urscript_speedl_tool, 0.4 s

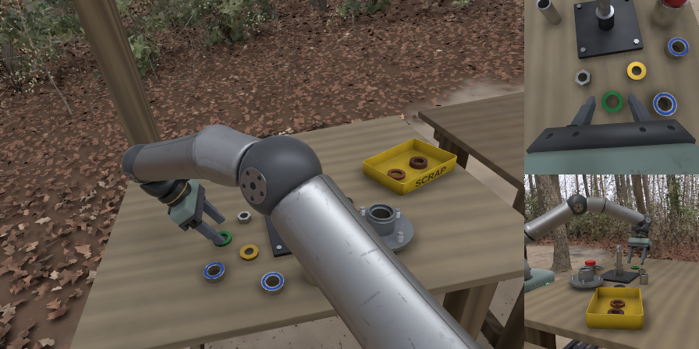R -167 502 570, 50 87 4, 7 0 -100, 59. Base. Camera 539, -7 54 84, 99 13 0

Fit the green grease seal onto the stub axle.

speedl(in_tool([-0.007, 0.000, 0.013, 0.01, 0.01, -0.02]), a=5)
rq_move(117)
set_base([0.000, 0.000, 0.000])
